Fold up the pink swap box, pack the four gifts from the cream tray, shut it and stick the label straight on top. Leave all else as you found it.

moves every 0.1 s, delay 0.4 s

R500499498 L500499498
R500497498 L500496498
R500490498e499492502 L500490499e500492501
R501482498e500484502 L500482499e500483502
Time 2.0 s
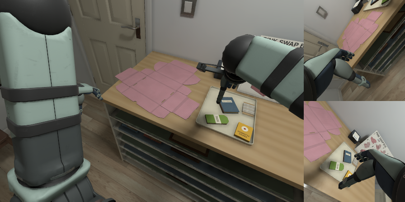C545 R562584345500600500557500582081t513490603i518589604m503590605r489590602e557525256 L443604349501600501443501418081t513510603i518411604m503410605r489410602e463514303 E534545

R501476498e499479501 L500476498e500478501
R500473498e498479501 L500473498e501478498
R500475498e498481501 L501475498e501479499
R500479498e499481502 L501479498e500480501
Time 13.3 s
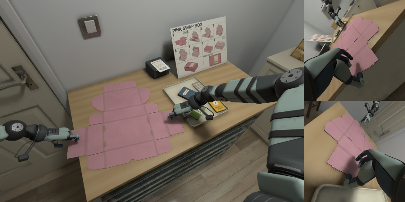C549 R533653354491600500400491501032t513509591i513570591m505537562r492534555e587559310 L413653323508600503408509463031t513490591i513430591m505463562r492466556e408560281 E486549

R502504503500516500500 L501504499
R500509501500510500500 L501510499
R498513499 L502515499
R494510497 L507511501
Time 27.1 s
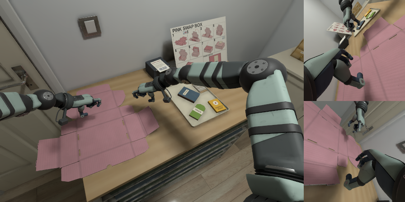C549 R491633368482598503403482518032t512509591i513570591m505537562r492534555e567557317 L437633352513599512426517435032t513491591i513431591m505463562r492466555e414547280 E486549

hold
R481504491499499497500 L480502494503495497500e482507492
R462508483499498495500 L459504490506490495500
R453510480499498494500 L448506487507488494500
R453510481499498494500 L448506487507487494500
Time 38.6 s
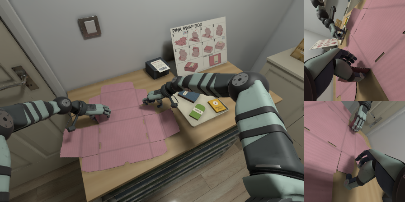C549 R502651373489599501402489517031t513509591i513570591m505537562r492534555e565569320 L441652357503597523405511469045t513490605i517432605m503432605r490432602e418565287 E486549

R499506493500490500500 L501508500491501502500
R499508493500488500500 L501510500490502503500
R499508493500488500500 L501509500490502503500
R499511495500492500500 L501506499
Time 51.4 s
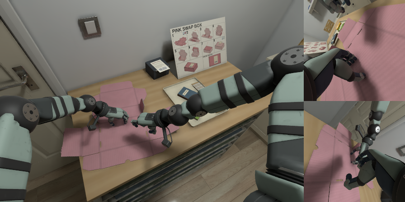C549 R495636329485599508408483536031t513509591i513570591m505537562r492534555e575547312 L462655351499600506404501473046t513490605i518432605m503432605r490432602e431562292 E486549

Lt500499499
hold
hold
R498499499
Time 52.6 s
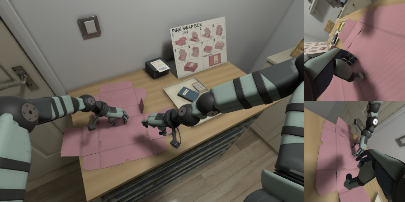C549 R503635328490599505411489544031t513509591i513570591m505537562r492534555e582543307 L462654351500600506404501474044t512488604i518432605m503432605r490432602e430562292 E486549

R476522478500514500500
R475525479499513499500 L497511496
R473527480499512499500 Lt502502501
R474526482498511499500 L497512496t502502501i501501501
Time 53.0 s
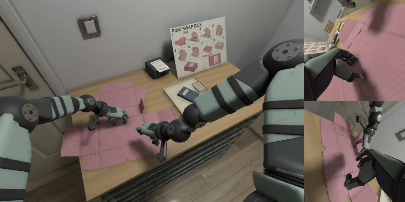C549 R495641320491599507421489560031t513509591i513570591m505537562r492534555e570544313 L462654351500600506403501474044t512489604i518433605m503432605r490432602e430562292 E486549

R484520488499507499500
R495513496 Li501501500
R501510501500501500500
R501509502 Lt502504500i500501500
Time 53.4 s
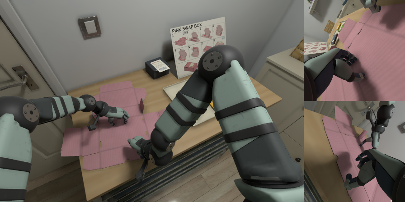C549 R485653312493600507433490574031t513509591i513570591m505537562r492534555e538548316 L463655351500600506403501474044t512489604i518433605m503432605r490432602e431562292 E486549

R499505504
R498502507
R498502509e509503504
R498502509 Li500499500
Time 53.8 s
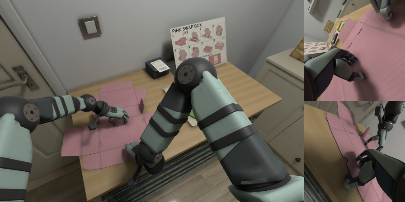C549 R482658310494600507437491577031t513509591i513570591m505537562r492534555e525555314 L462654351499600506404501474044t512489605i518433605m503432605r490432602e431562293 E486549

hold
hold
R500502503 Li501499501
Lt503504501
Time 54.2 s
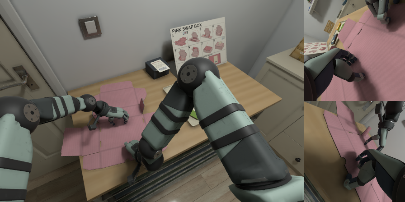C549 R481659313494600507437491577032t513509591i513570591m505537562r492534555e527555316 L463654352499600507403501474044t512489604i518433605m503432605r490432602e431563293 E486549

Rt499501500
R500499503
R500495503t499502500 Lt503504500
R500491503501500501500 Li500498501
R500489503502500502500t497503499 Lt503504500
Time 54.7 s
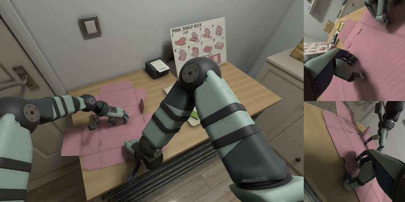C549 R481659313494600506437492577032t513508591i513570591m505537562r492534555e528555316 L462654352499600507403501474044t512489605i518433605m503432605r490432602e431563293 E486549

R499487504503498502500
R498486504504497503500 L497513496t503504500i500498500
R499486503504495504500t500500499
R499487502504493504500t501499500
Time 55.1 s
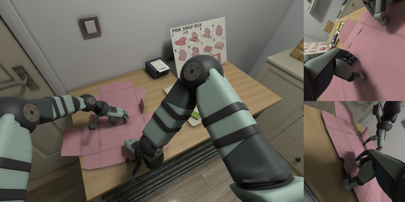C549 R481657313494600507437491577033t515508592i513570591m505537562r492534555e529554316 L463654352499600507403501474044t513489605i518433605m503432605r490432602e431563293 E486549

R499492502 Li500498500
R499497501501498501500
R499500500
Lt502503500
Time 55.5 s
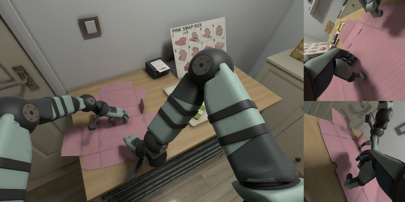C549 R481650315488599512433483572030t512510591i513570591m505537562r492534555e533550315 L463654351500600507403502474045t513489604i518432605m503432605r490432602e431563293 E486549

Lt502503501i500497501
hold
hold
R500501500
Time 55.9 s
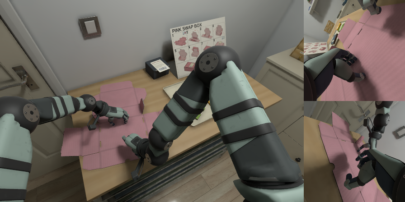C549 R480649315486598514431481570031t512510591i513570591m505537562r492534555e536549316 L462654351500600506403501474045t513490604i518432605m503432605r490432602e430563293 E486549

Li500497500
R500500501
Lt501504500
hold
R497506494497503498500
R492516484493507494500 L497515496
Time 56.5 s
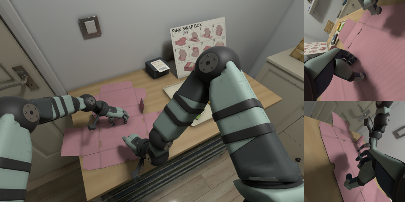C549 R481649315486598514431481570031t512509591i513570591m505537562r492534555e536549316 L462654351499600506403501474045t513489605i518432606m503432605r490432602e431562293 E486549

R491521483493508493500
R494522492
R497517503
R498508511
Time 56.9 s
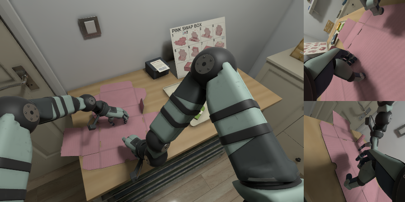C549 R480651313489599511433484572031t512509591i513570591m505537562r492534555e534549315 L462654351499600506403501474045t513490605i518433605m503432605r490432602e430562293 E486549

R499502512
Lt501505500
hold
hold
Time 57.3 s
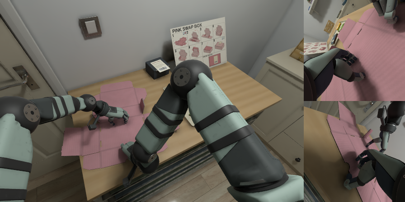C549 R478659311494600506437491577031t513509591i513570591m505537562r492534555e523556314 L462655352499600507403501474045t513489604i518431605m503432605r490432602e431563293 E486549

R499499505504500503500t497502500
R499495505506500505500
R499492505507500505500
R499490506507500505500t496504499
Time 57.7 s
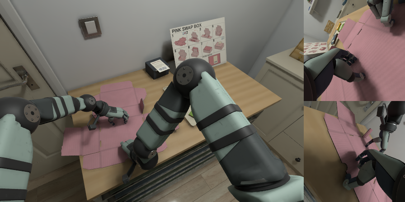C549 R477659313494600506437492577033t515508591i513570591m505537562r492534555e525555315 L462655352500600507403501474045t512489604i517432605m503432605r490432602e430563294 E486549

R499488506506499505500t495505498 Lt501504501
R498486507506498505500
R498486507505496504500t494506497 L498515496i501497501
R497486507504494503500t494507497e513485500
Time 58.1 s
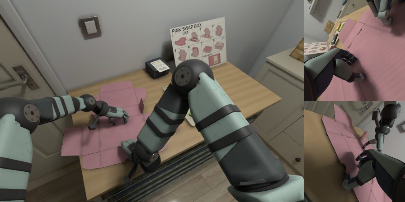C549 R477656314489598513437483576034t515506592i513570591m505537562r492534555e524556315 L462654352500600507403501474045t513490604i517432605m503432605r490432602e430563293 E486549

R497490506
Rt495506497
Rt495506497 Lt502504500
Li502496500
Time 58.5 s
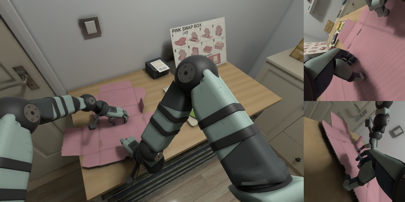C549 R477651315482597519435474572034t514507592i513570591m505537562r492534555e525553315 L462654352499600507404501474045t512490605i517432605m503432605r490432602e430563294 E486549

Rt496505497
Lt502503500i503496500
hold
hold
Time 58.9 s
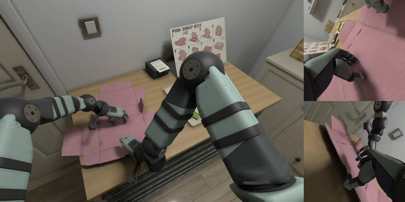C549 R477650315481596519434473570031t512509591i513570591m505537562r492534555e528551315 L462655352499600507404501474045t512490605i517432605m503432605r490432602e430563294 E486549

R496494509502494501500e514491501 Lt502503501i503497501
R495488512502488502500t497503498e527487503
R494483516504486503500e528488503
R493483518505485504500t496502498
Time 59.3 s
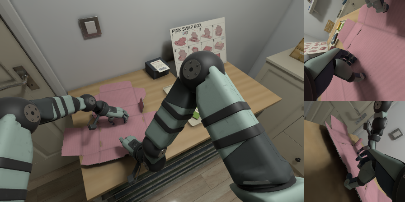C549 R477650315481596519434473570030t512510590i513570591m505537562r492534555e528551315 L462655352499600507404501473046t513490604i517432605m503432605r490432602e430563294 E486549

R493484520507484504500
R493486521508484504500
R494490521507485504500t496500499 Lt501503500
R496493521507486504500t497499499
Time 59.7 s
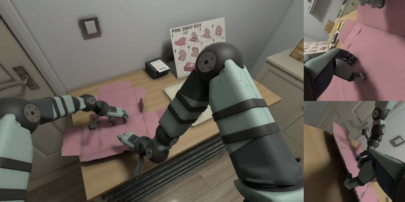C549 R475646317477596518426471560030t513511590i513570591m505537562r492534555e535546316 L462654353499600507404501473046t513490605i518432605m503432605r490432602e430563294 E486549

R499497521506487501500t498498499
R502501521505488498500 Lt500503500i501497501
R504506520504489496500t499498499
R505509518504490494500t499497499
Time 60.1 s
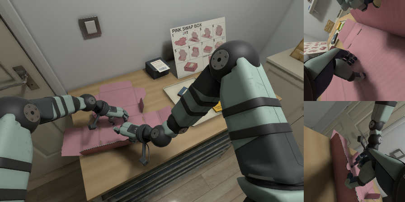C549 R473640325467592520415462537028t511512590i513570591m505537562r492534555e544546316 L462654352499600507404501473046t514490605i518432605m503432605r490432602e431563293 E486549

R506512517504491493500 Li501497500
R505513515503492494500
R505513513503493495500t500497499
R505513512503494496500 Lt500503500
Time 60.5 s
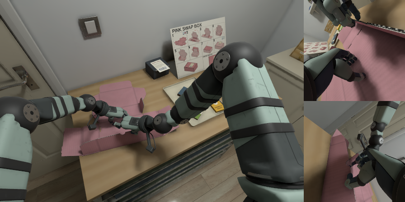C549 R473640331466592520410462521029t511511590i513570591m505537562r492534555e546547317 L462654352500600507404501474046t513490605i518432606m503432605r490432602e430563293 E486549

R506504506500498498500 Lt500502500
R509490497495503499500t500496499
R513480491492507499500
R517476488491510498500
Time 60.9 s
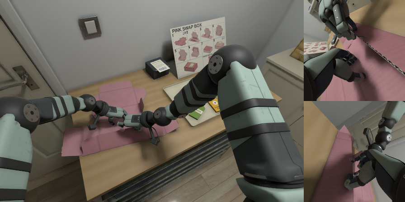C549 R476645337473594521405470508030t511510591i513570591m505537562r492534555e544549317 L462654352499600507404501474046t513490604i518432605m503432605r490432602e431563293 E486549

R526480489491511497500
R536487492492512495500t500499499
R541492494492512493500t500501500
R542494494492512493500
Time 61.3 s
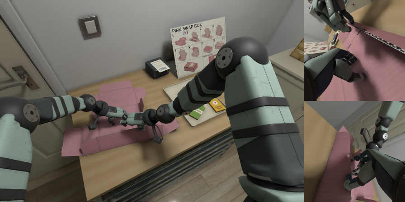C549 R480641335476596515405474515032t512508591i513570591m505537562r492534555e546544315 L462654352500600507404501474046t513490604i518432605m503432605r490432602e430563293 E486549

R531496496495509495500
R514498498498504497500
Rt501500500 Lt500501501
hold
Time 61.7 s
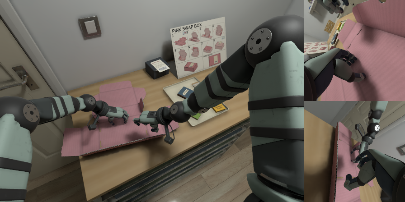C549 R497635331486599507408485535032t512508591i513570591m505537562r492534555e554532309 L462654352500600507404501474046t513490604i518432605m503432605r490432602e430563293 E486549

hold
hold
hold
Rt500499504i500503505m500500505r500500501
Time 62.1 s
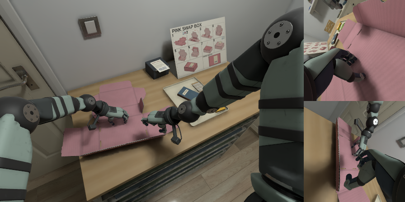C549 R503635330490599504410489541032t512509591i513570591m505537562r492534555e557528306 L462654352499600507404501474046t513490604i518432605m503432605r490432602e430563293 E486549

Rt503493509i501509511m499503519r500498513
Rt500487512i503515512m498522537r499508534
Rt500484508i504514507m499543537r497541545
Rt501488504i504507503m499549523r498553533 Lt500501500
Rt499494500i503503500m500530506r499544513 Li501497501
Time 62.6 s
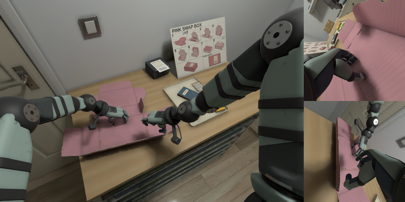C549 R503635330490599504409489541032t513508592i513571593m505537563r492534555e557528306 L462654352499600507404501473046t513490605i518432605m503432605r490432602e430563293 E486549

Rt499497500i501501500m500516500r500524500
Rm500506499r500511498
hold
R500500500t500505501i500499500m500500499r500500499
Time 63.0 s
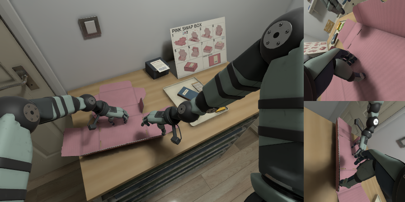C549 R503635330490599504409489541076t514492604i516588604m503574606r489565603e557528306 L462654352499600507404501473046t513490605i518432605m503432605r490432602e431563293 E486549

R509499494499504499500t500509501i500496500m500495500r500495500
R520499487499509499500t500511501i500493500m500492500r500492500
R518506486499508499500t499511500i500493499m500490500r500490500 Li502497501
R508515491t499511500i500494499m500489500r500489500
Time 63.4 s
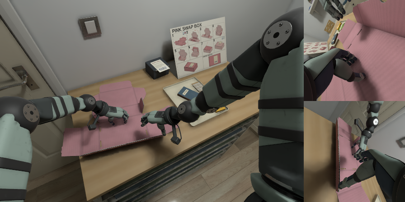C549 R503635330490599504409489541081t513490603i517587605m503589605r489589602e557528306 L462654352500600507404501474046t513490605i517432606m503432605r490432602e430563293 E486549

R499522501t500506500i501494499m500489500r500489500 Lt500501500
R494525511t500506500m500493500r500494500 Lt499500500i502497500
R492520517500498500500i500495500m500495500r500495500 Lt499500500
R491512519500497500500t500501500i500499500m500499500r500496500
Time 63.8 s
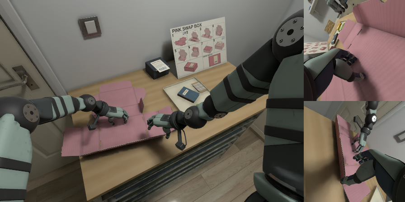C549 R509635326492600504413491549066t513501605i517578606m504582605r489582602e560527304 L462654352500600507404502474046t512490605i517432606m503432605r490432602e430563293 E486549

R488501520500493500500t500509499i500495500m500498500 Lt499500500
R486494521500488500500t501522496i500488499m500494499r500496500
R482493518500486500500t503534491i499481497m500490498
R477496515500486500500t500495500i500501500m500499500r500501500
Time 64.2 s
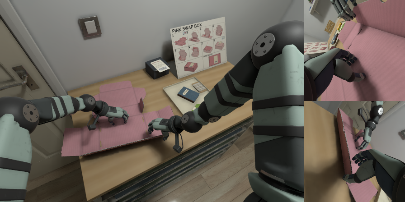C549 R507645329492600504413491549050t513509604i518572605m504571605r489572602e558536311 L462654352500600507404502473046t513490604i518432606m503432605r490432602e430563293 E486549

R473501510500485500500t500483502r500502500
R472505505501484500500t498475503
R473508498500484500500t499484501 Lt499499501
R474510493500483501500
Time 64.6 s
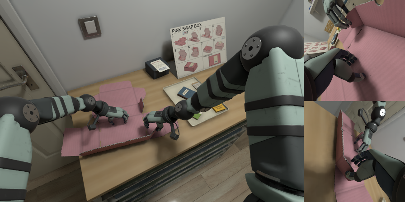C549 R501644338492600502407491535025t513525602i517560604m504565604r489567602e554537312 L462654352500600507404501473046t513490604i518432605m503432605r490432602e430563293 E486549

R475510487500482501500
R479508481500483500500t501502500
R484508475500486500500t502506500
R489509473500489500500t502508500 Li501498501
